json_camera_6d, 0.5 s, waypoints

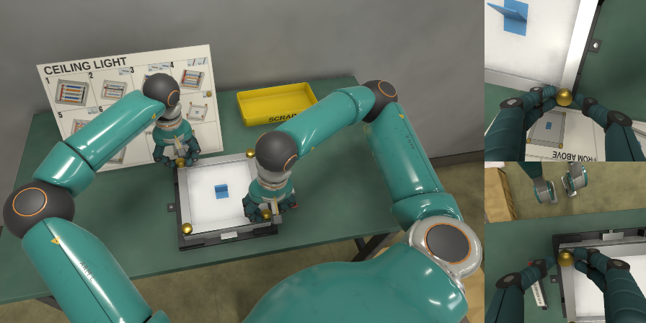R 58 118 731, 0 58 82, -99 12 -9, 27, tips 0 -24 145, 12 20 146, -12 21 146. L -163 -3 819, -1 58 81, -93 29 -22, 27, tips 0 23 146, 12 -22 146, -12 -22 146. Base. Camera 738, 1 -59 -81
{"right": {"position": [0.058, 0.118, 0.731], "rotation": [0.151, 0.806, -0.572, -0.989, 0.123, -0.087], "gripper": 0.027, "thumb": [0.000, -0.024, 0.145], "index": [0.012, 0.020, 0.146], "middle": [-0.012, 0.021, 0.146]}, "left": {"position": [-0.163, -0.003, 0.819], "rotation": [0.369, 0.756, -0.541, -0.929, 0.294, -0.223], "gripper": 0.027, "thumb": [0.000, 0.023, 0.146], "index": [0.012, -0.022, 0.146], "middle": [-0.012, -0.022, 0.146]}, "base": [0.000, 0.000, 0.000]}

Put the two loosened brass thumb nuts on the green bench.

{"right": {"position": [0.058, 0.120, 0.731], "rotation": [-0.804, 0.486, -0.343, -0.595, -0.657, 0.463], "gripper": 0.030, "thumb": [0.000, -0.024, 0.145], "index": [0.012, 0.023, 0.146], "middle": [-0.012, 0.023, 0.146]}, "left": {"position": [-0.163, -0.003, 0.820], "rotation": [-0.648, 0.615, -0.449, -0.762, -0.530, 0.372], "gripper": 0.030, "thumb": [0.000, 0.024, 0.146], "index": [0.012, -0.023, 0.146], "middle": [-0.012, -0.024, 0.146]}, "base": [0.000, 0.000, 0.000]}
